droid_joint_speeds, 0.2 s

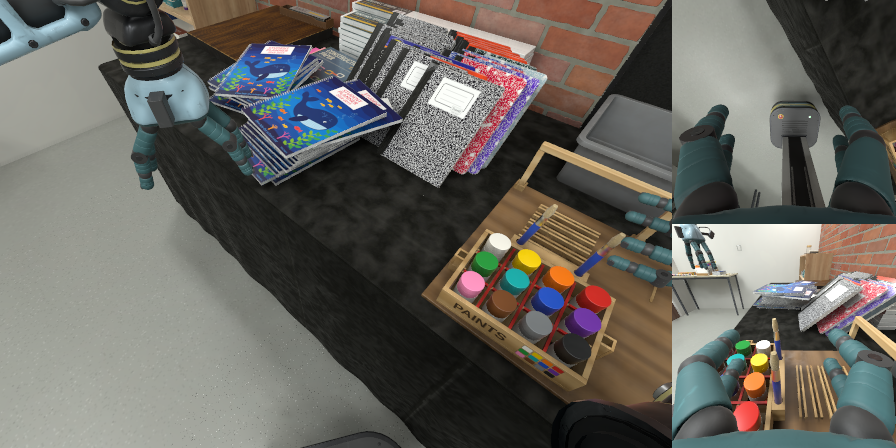R joints -24 25 72 102 -64 95 -156, 308 -495 168, 79 59 -16, 59 -81 -1, 93, tips 19 -54 131, 19 55 131, -19 55 131, -19 -55 132. L joints 111 26 -94 82 -72 97 -34, 503 96 236, 0 0 -100, 0 -100 0, 112, tips 19 66 131, 19 -66 131, -19 -66 131, -19 66 131. Torso joints 574. Base. Camera 126 -18 528, 62 -13 -78, -21 -98 0

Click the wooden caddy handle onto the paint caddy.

[-0.17, 1.37, -0.37, -0.17, -0.68, -0.16, 0.77, 0.34, 0.000, 0.048, 0.003, 0.000, -0.044, 0.004, 0.000, -0.044, 0.004, 0.000, 0.044, 0.001, 0.00, 0.00, 0.00, -0.01, 0.00, 0.00, -0.01, 0.00, 0.000, 0.000, 0.000, 0.000, 0.000, 0.000, 0.000, 0.000, 0.000, 0.000, 0.000, 0.000, 0.000, 0.000, 0.000, 0.00]
